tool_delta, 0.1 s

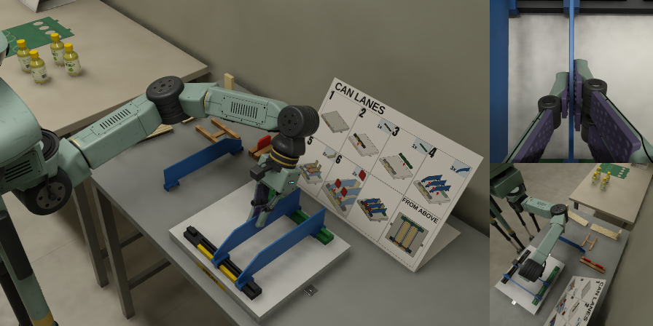R 37 870 837, -33 90 -29, -67 0 75, 3. Base. Camera 966, 0 64 77, 100 -1 0

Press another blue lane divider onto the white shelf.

R497500505500500500497
